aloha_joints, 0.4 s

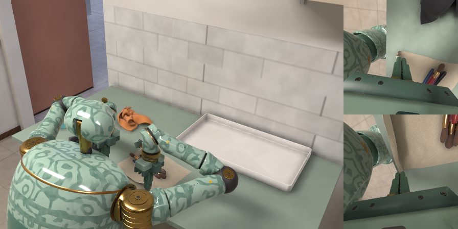R joints 111 34 -65 137 -113 132 156, 353 -121 79, -12 1 -99, 99 -11 -12, 2. L joints 117 37 -73 132 -112 128 138, 384 128 78, -11 2 -99, 99 -11 -12, 2. Torso joints 109. Base. Camera -439 -750 972, 72 48 -50, 57 -82 2
[2.043, 0.637, -1.268, 2.303, -1.952, 2.233, 2.400, 0.01, 1.935, 0.586, -1.126, 2.393, -1.978, 2.307, 2.722, 0.02, 0.109, 0.000, 0.000, 0.000]

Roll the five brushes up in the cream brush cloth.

[1.970, 0.629, -1.367, 2.177, -1.956, 2.213, 2.290, 0.01, 1.835, 0.634, -1.204, 2.290, -1.979, 2.253, 2.595, 0.00, 0.109, 0.000, 0.000, 0.000]
